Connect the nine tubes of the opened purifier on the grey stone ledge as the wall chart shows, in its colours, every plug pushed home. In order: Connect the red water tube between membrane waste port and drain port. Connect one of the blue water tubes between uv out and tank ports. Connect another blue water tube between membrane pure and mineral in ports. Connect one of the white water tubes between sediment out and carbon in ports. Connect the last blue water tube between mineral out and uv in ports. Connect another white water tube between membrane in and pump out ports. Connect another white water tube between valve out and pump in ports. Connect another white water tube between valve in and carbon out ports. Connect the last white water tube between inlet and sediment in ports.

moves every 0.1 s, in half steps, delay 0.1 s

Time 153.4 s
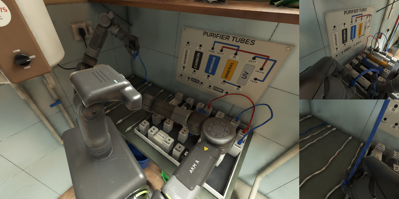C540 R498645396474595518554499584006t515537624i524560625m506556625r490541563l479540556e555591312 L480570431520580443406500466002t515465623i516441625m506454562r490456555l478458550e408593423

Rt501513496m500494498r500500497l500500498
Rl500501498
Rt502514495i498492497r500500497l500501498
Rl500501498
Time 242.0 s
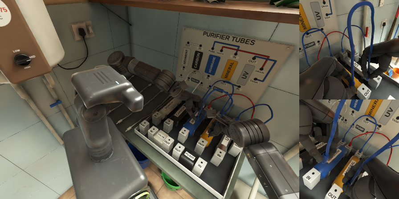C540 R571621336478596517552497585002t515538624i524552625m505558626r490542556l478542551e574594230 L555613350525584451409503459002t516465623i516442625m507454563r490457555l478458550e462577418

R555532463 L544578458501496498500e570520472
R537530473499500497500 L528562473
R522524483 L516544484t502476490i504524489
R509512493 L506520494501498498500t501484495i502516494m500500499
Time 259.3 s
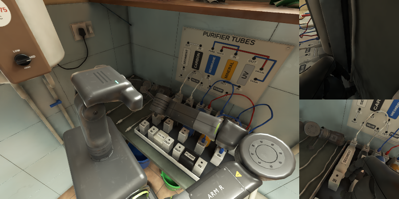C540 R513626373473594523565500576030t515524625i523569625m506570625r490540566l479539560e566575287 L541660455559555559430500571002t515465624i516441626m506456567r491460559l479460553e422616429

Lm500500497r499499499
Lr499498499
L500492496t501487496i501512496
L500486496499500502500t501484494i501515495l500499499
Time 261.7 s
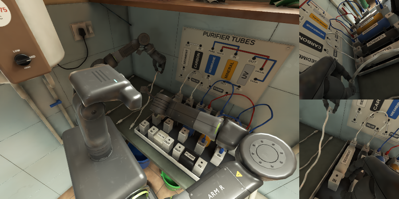C540 R513626373473594523565500576030t515524625i524569625m506570625r490540566l479539560e565575286 L516606450506599509409501541002t515464624i516440626m507455563r490457556l478458551e431590428

L453448488467478513500t502485495i503515495
L453448488467478513500
L452450487466478510500
L450452486464478509500
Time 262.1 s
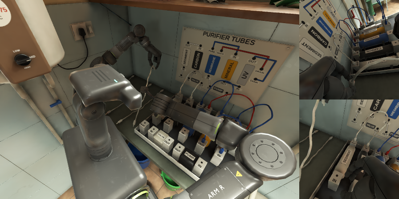C540 R513626373473594523565500576030t515524625i524569625m506570625r490540566l479539560e565575286 L506595447497599484403501526002t515464624i517440626m507455563r490457556l478458551e431586426

L449452484465478507500e478490494
L447452480466476506500e469492493
L447452475467474504500
L446452470470474503500
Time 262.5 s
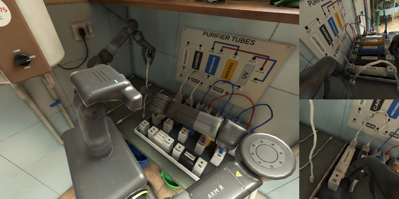C540 R513626374473594523565500576030t515524625i524569625m506570625r490540566l479539560e566575287 L498587444497593465401501513002t516464624i517440626m507455563r490457556l478458551e427585426

L450452467473474502500
L453456465477474500500
L458460465481476500500
L464464467484478500500
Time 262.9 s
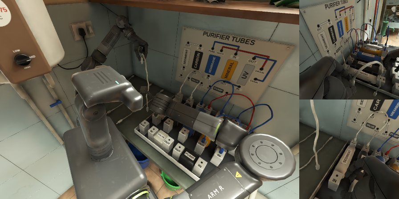C540 R513625373473594523565500576030t515524625i524569625m506570625r490540566l479539560e566575286 L489578438503585448400501495002t516464624i517440626m507455563r490457556l478458551e418587425

L469468470488482500500
L476474474491484499500
L481478477496488500500
L488484481497490501500
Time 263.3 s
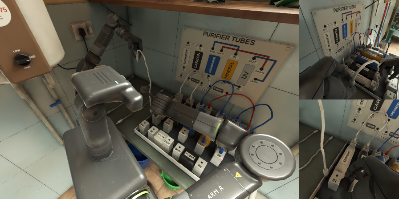C540 R513626373473594523565500576030t515524625i524569625m506570625r490540566l479539560e566575286 L482572432511580442402500481002t516464624i517440626m507455563r490457556l478458551e411589423

L494490487
L497494493
hold
hold
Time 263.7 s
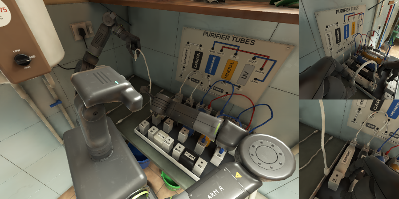C540 R513626373473594523565500576030t515524625i524569625m506570625r490540566l479539560e566575286 L481571430513580442403499477002t516464624i517440626m507455563r490457556l478458551e410590423

hold
hold
hold
hold
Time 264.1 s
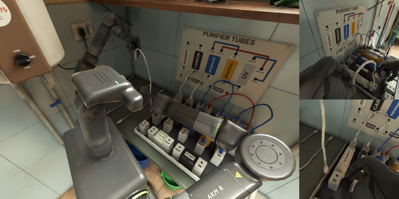C540 R513626373473594523565500576030t515524625i523569625m506570625r490540566l479539560e566575286 L481571430513580442403499478002t516464624i517440626m507455563r490457556l478458551e410590423

hold
hold
hold
hold
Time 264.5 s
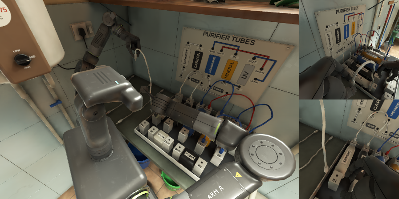C540 R513626373473594523565500576030t515524625i524569625m506570625r490540566l479539560e566575286 L481571430513580442403499478002t516464624i517440626m507455563r490457556l478458551e410590423

hold
hold
hold
hold
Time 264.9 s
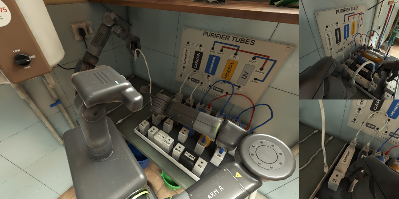C540 R513626373473594523565500576030t515524625i524569625m506570625r490540566l479539560e566575286 L481571430513580442403499478002t516464624i517440626m507455563r490457556l478458551e410590423

hold
hold
hold
hold
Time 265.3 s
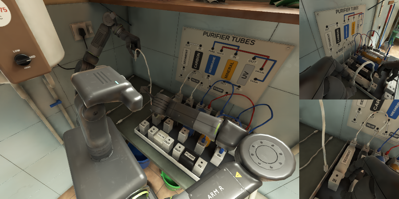C540 R513626373473594523565500576030t515524625i524569625m506570625r490540566l479539560e566575286 L481571430513580442403499478002t516464624i517440626m507455563r490457556l478458551e410590423

hold
hold
hold
hold
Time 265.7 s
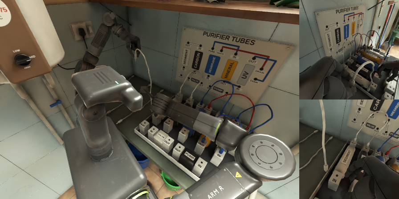C540 R513626373473594523565500576030t515524625i524569625m506570625r490540566l479539560e566575286 L481571430513580442403499478002t516464624i517440626m507455563r490457556l478458551e410590423

hold
hold
hold
hold
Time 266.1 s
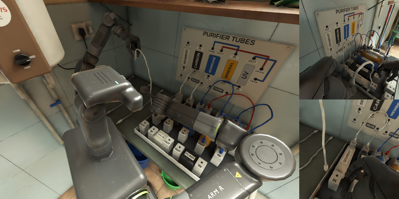C540 R513626373473594523565500576030t515524625i524569625m506570625r490540566l479539560e566575286 L481571430513580442403499478002t516464624i517440626m507455563r490457556l478458551e410590423

hold
hold
hold
hold
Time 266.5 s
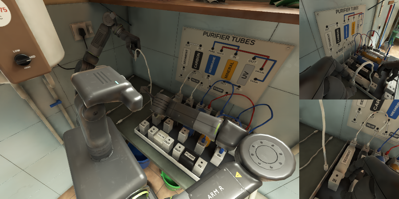C540 R513626373473594523565500576030t515524625i524569625m506570625r490540566l479539560e566575286 L481571430513580442403499478002t516464624i517440626m507455563r490457556l478458551e410590423

hold
hold
hold
hold
